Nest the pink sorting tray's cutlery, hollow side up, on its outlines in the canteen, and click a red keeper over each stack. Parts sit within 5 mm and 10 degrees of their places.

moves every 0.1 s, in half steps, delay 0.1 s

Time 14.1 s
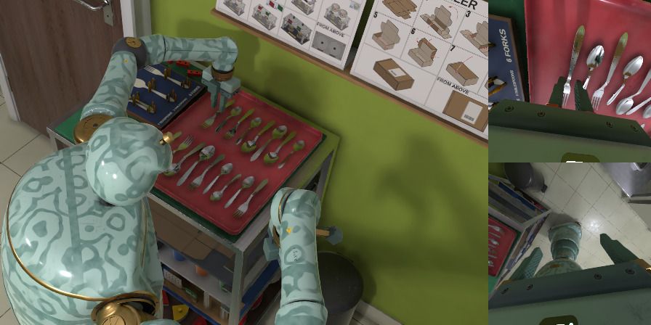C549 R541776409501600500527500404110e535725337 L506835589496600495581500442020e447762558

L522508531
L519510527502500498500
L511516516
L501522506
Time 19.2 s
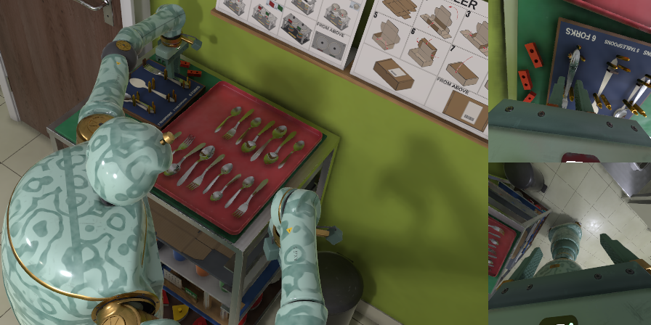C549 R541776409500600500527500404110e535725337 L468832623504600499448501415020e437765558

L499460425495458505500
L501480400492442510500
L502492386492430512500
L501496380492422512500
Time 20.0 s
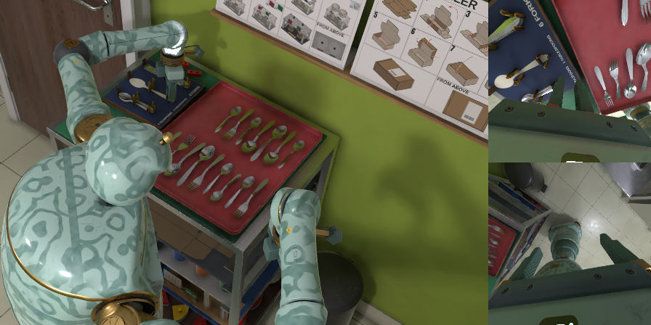C549 R541776409500600500527500404110e535725337 L469823581495599490536492407020e409761552

L502528392497432517500e489494496
L501548413496444515500
L500550443496460511500
L499544474497478507500
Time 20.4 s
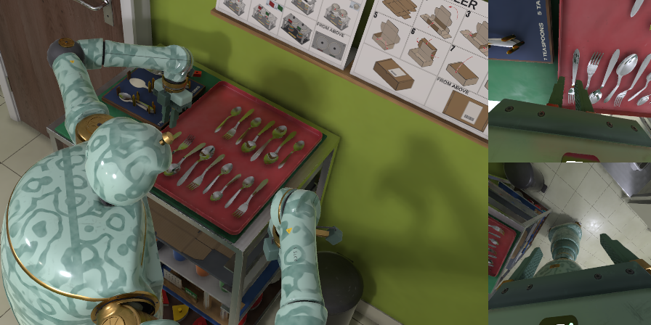C549 R541776409501600500527500404110e535725337 L470829558489598484578498438020e406760551

L499524492498490502500
L498508498
hold
hold
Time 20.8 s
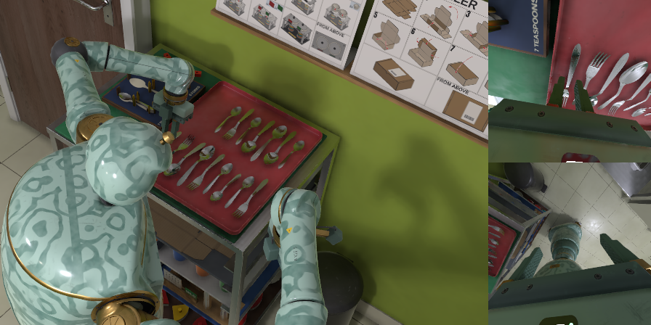C549 R541776409500600500527500404110e535725337 L469835555488598481584500446020e408760552

L500508498
L500518498500498500500
L500522498
L500520500
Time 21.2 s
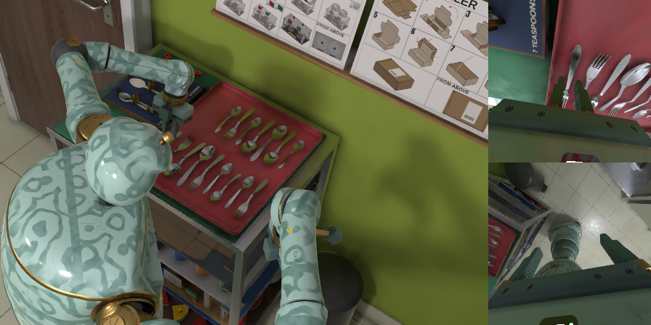C549 R541776409501600500527500404110e535725337 L469837555488598481585500447020e409760552

L500514500
L500508500
L500504500
L500502500500500500487
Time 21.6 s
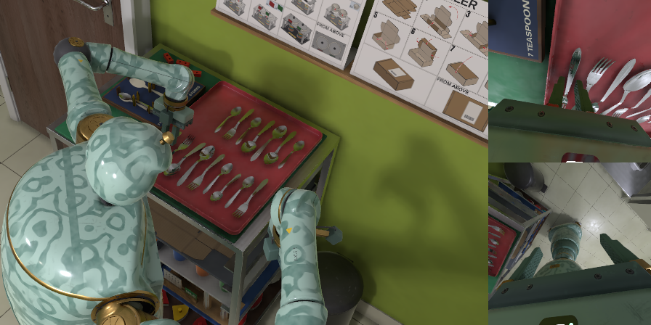C549 R541776409500600500527500404110e535725337 L470840555488597481585500447020e410761553

hold
hold
hold
L498496498500500500496
L498480498
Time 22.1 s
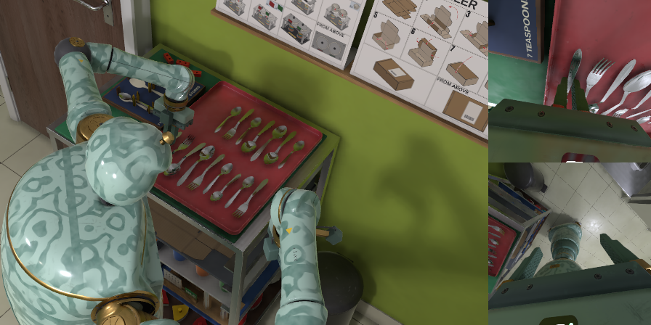C549 R541776409500600500527500404110e535725337 L470841555488597481585500447010e410761553

L498458502500504498500
L500434512499516496500
L501420526501534494500e483500493
L498428559503550491500
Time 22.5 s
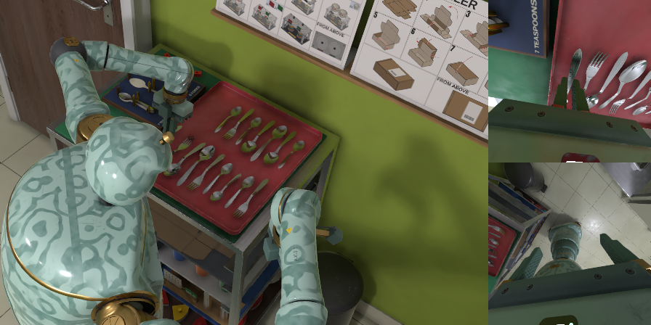C549 R541776409500600500527500404110e535725337 L470832556489598482582498442009e407759552

L496448594503562491500
L497472612503572491500
L496492618505580491500
L495500621507582493500
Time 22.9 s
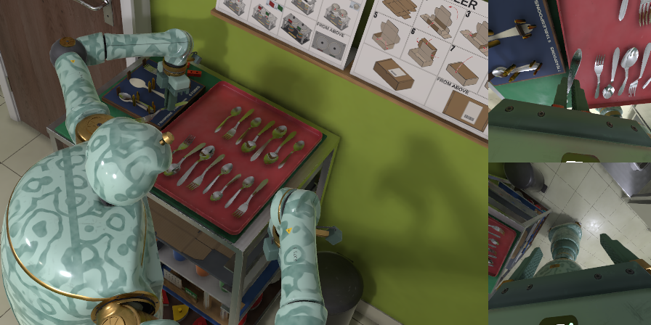C549 R541776409501600500527500404110e535725337 L469820574490599488548495412009e408760552

L495500621507582495500
L497500620508580497500
L496500618508574499500
L495504612508564501500
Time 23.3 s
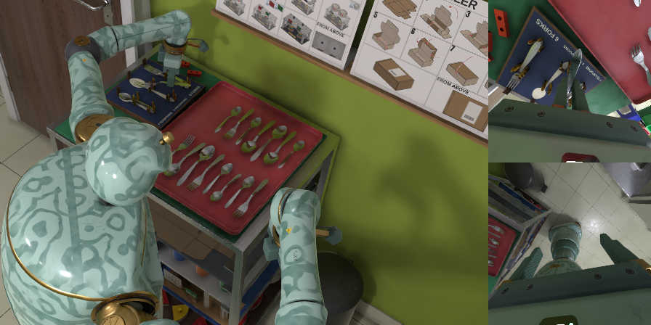C549 R541776409501600500527500404110e535725337 L468820601491600498488497401009e418761556

L497510600506554501500
L498516569506536501500
L497520541506520501500
L498512521504510501500
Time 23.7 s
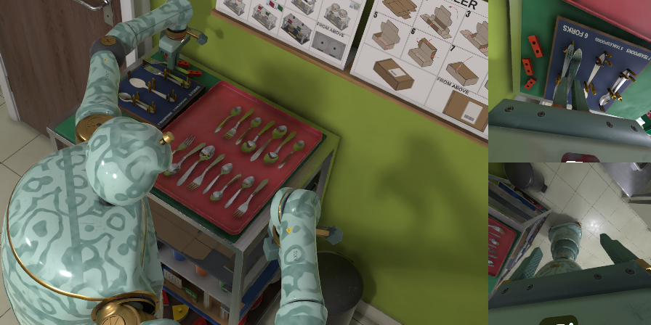C549 R541776409501600500527500404110e535725337 L468822621492599506451501413009e432762558

hold
L500500500
hold
hold
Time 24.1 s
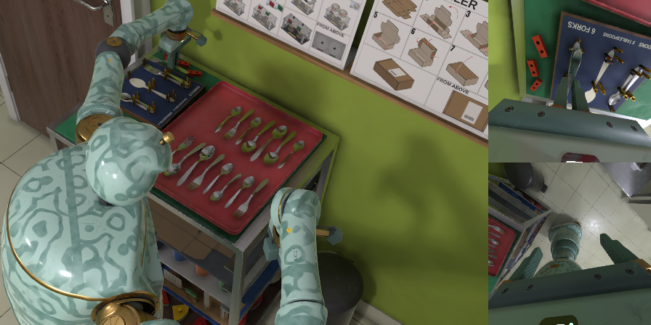C549 R541776409501600500527500404110e535725337 L467824624491599508447502415009e435763558

hold
hold
L500500498
hold
L500500500
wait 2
L500510498498500500500
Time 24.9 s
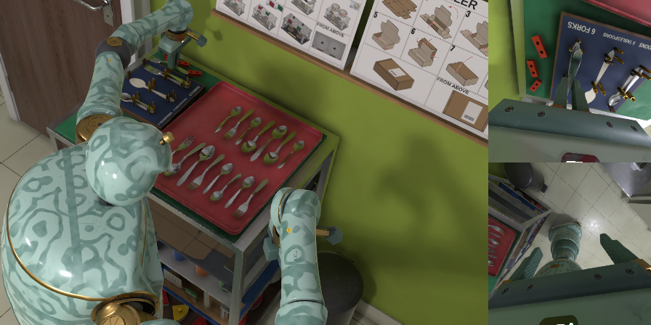C549 R541776409500600500527500404110e535725337 L468824624491599508447502415009e435763558

L500522498498498500500
L500528500
L500528500
L500528498
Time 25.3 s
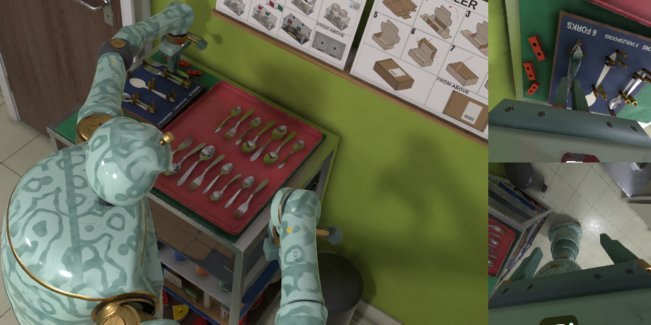C549 R541776409500600500527500404110e535725337 L468830624491599507448501414009e437765558

L500526498
L498518500
L498510500
L500506500
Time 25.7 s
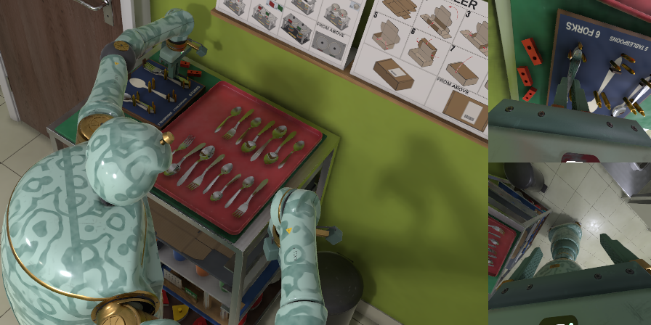C549 R541776409500600500527500404110e535725337 L468834624491599507448501414009e438766558

L500502500500500500510
L500500500500500500508
hold
hold
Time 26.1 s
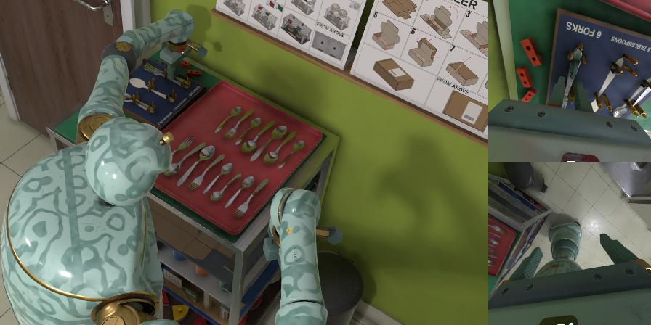C549 R541776409500600500527500404110e535725337 L468835624491599507448501414017e438766558

L498494498
L498476498
L503456495500504500500
L522448472498522498500
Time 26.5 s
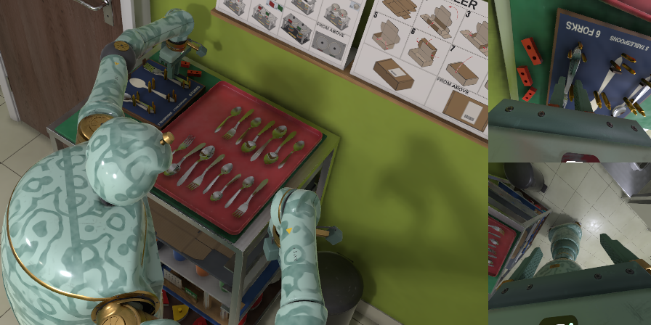C549 R541776409500600500527500404110e535725337 L468833624491599507448501414017e437765558

L541450442498542498500
L557466419498562498500
L571484406496580499500
L586496412496592499500
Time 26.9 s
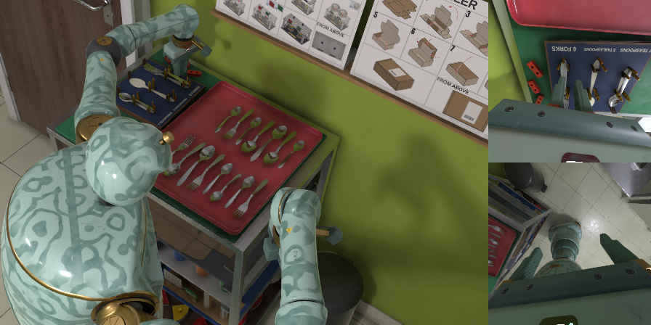C549 R541776409500600500527500404110e535725337 L476823613494599508425501434017e428762558

L598500420498598498500
L600502420500600498500
L593508415502596500500
L579530419502586500500
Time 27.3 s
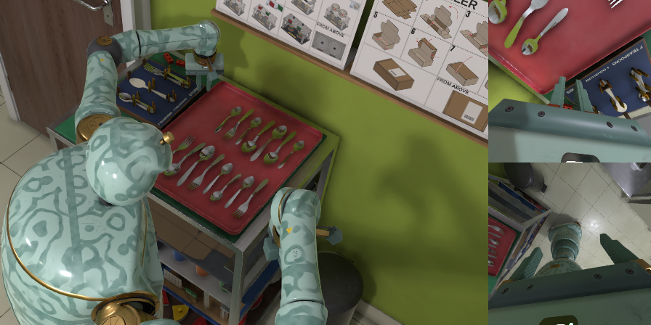C549 R541776409500600500527500404110e535725337 L496823594501599510400501501017e430762558

L565550432502572500500
L539554459502548500500e527506501
L515546483502528498500
L503524495500512498500
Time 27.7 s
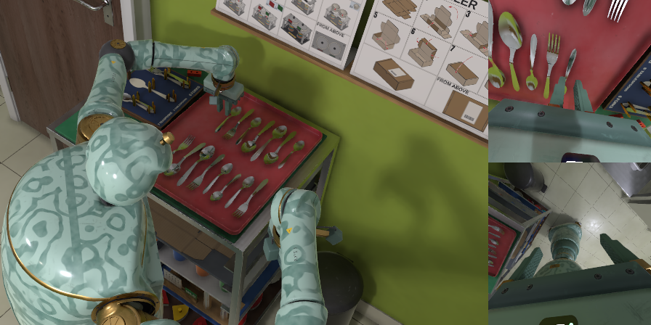C549 R541776409500600500527500404110e535725337 L510832580506599510415500552017e437764558

L498508498
hold
hold
L498510498502500500500
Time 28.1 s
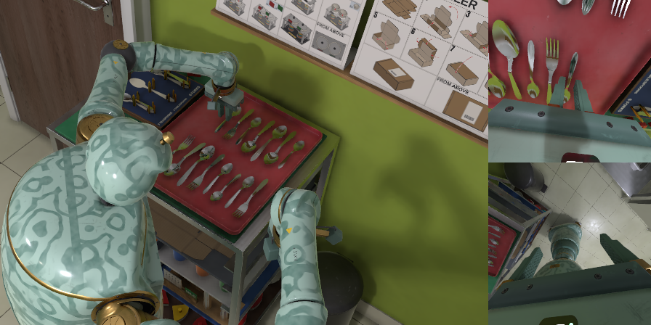C549 R541776409500600500527500404110e535725337 L511835579508599510418501557017e438765558

L498522498502498500500
L500524500
L500520500
L498516500
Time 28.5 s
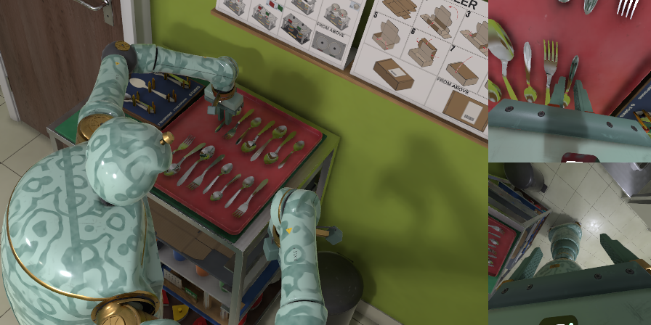C549 R541776409500600500527500404110e535725337 L511839579508599511417500556017e438766558

L498510500
hold
L500500500500500500489
hold
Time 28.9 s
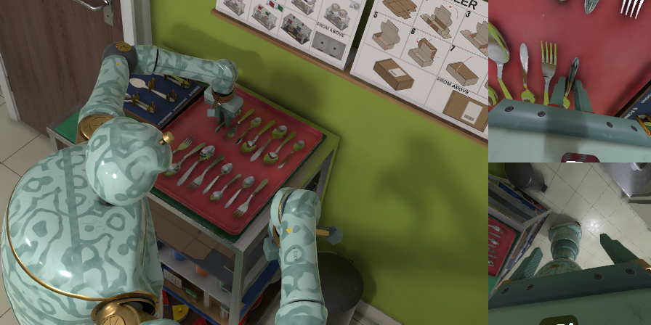C549 R541776409500600500527500404110e535725337 L511841579508599511417500556017e439766558

hold
hold
L500496498
L500476498500500500497
L496450501500496500500
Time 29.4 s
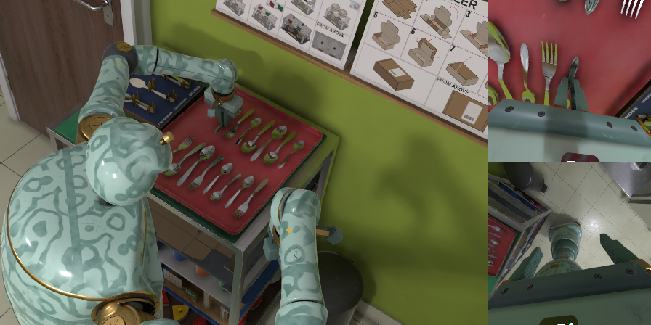C549 R541776409500600500527500404110e535725337 L511841579507599511417500556008e439766558

L478426504498476498500
L453414508493454497500
L418432516491434497500
L386462522490418500500
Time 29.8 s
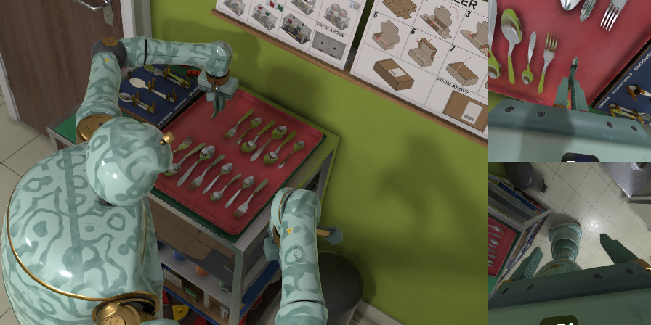C549 R541776409500600500527500404110e535725337 L503825581507599509406503534008e432763558

L370484525490408500500
L366496525492402501500e410492475
L368500525492404503500e418492470
L368502523492408503500e421492465
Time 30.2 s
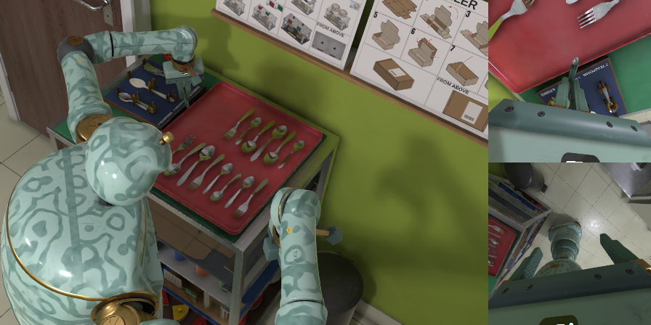C549 R541776409500600500527500404110e535725337 L472822587501600504410503457008e407760552

L372504524494418503500
L384508522497430505500
L415516515499454504500
L451520509498474502500
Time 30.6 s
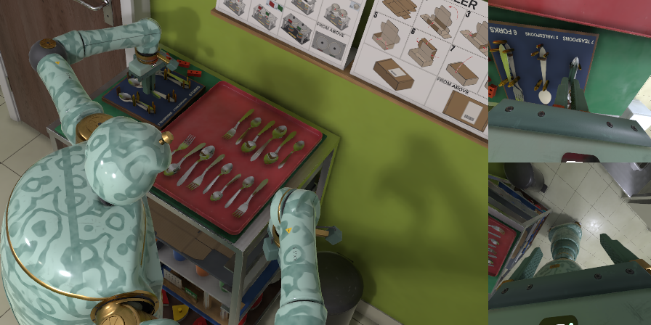C549 R541776409500600500527500404110e535725337 L450824591498600501441499419008e397758546

L478514504
L494504501
L498498500500500500500
L500498500
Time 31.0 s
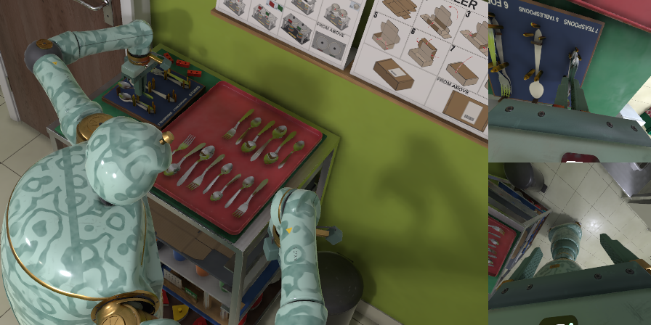C549 R541776409500600500527500404110e535725337 L445826592497600500447498415008e394757544

L500502500
L501510496500500502500
L501518494498500502500
L499526496498500502500
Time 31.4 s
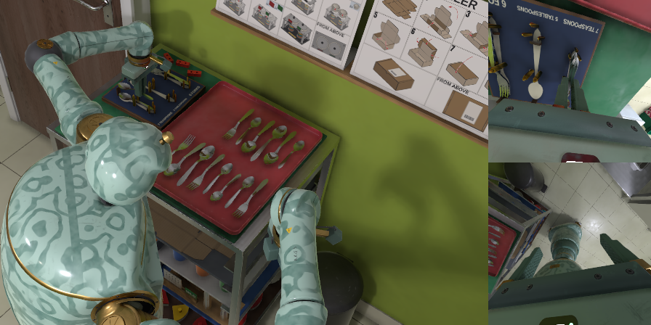C549 R541776409501600500527500404110e535725337 L446828591497600500447498415008e394757544

L498528500
L500528500
L500526500
L500518500
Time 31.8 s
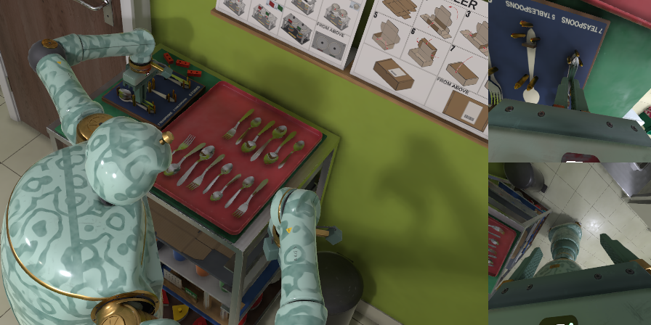C549 R541776409501600500527500404110e535725337 L446834591496600499448497415008e396758546

L500510500e500510500
hold
L498502498500500500509
hold
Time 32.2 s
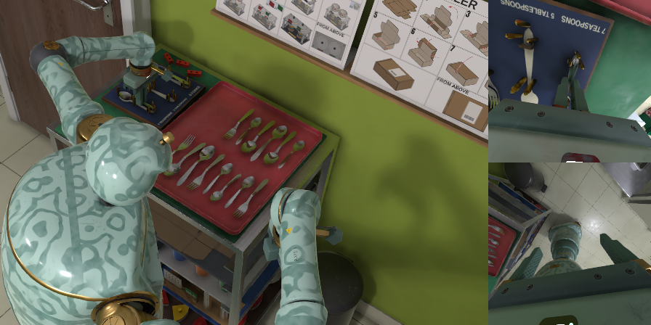C549 R541776409500600500527500404110e535725337 L446836591496600499448497415008e396759546

hold
hold
L500494500
L500476500
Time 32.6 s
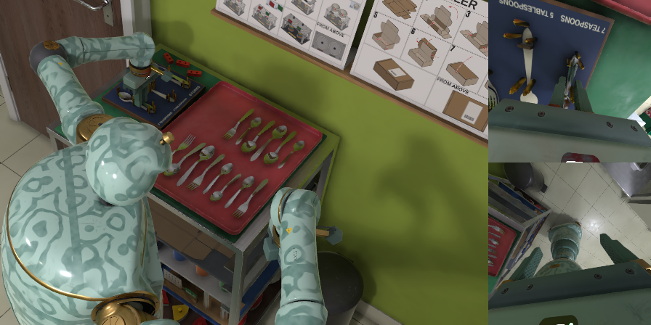C549 R541776409501600500527500404110e535725337 L445836591496600499447497415017e396759546

L501456496500502500500
L510444478500516498500
L524444453500536498500
L539462422500562498500e477500484
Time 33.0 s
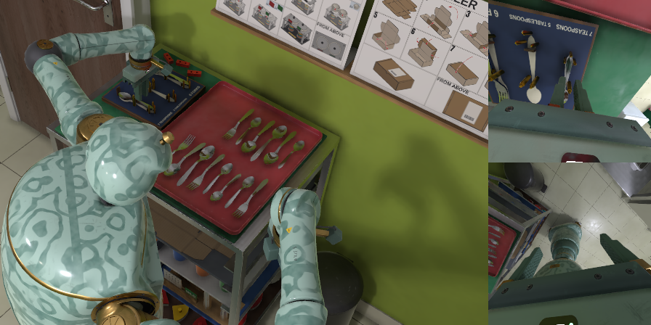C549 R541776409500600500527500404110e535725337 L447827588497600499440498420017e394757544

L549484398499582496500e479508485
L554494391499594496500e488510492
L553500393502598498500e500512500
L554504393502600500500e512514510
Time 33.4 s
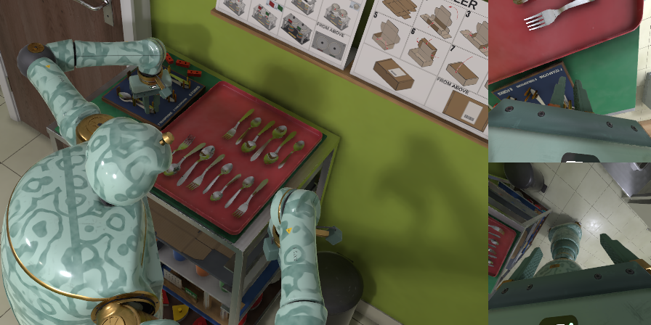C549 R541776409500600500527500404110e536725337 L458823566499600502404500471017e390758541

L554510393502600500500e523512518
L548530402502590500500e532514523
L541550418502576500500
L526554449500554500500
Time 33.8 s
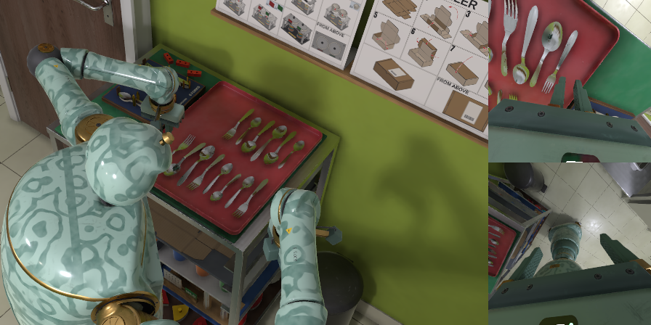C549 R541776409500600500527500404110e536725337 L468828544502600506408500540017e395761545

L510544478500530500500
L501526492500514498500
L499508496500504498500
hold
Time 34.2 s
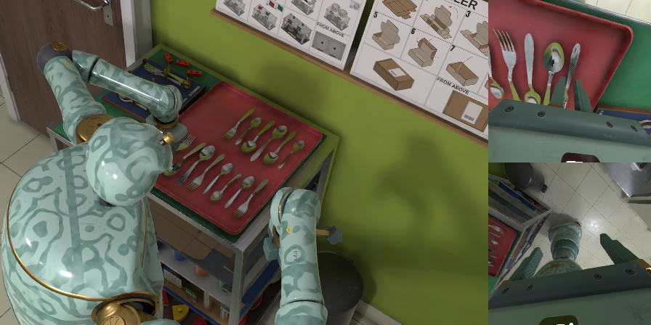C549 R541776409501600500527500404110e535725337 L471835539504600505419500558017e400762548

hold
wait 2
L498508498
L496516499
L498520498
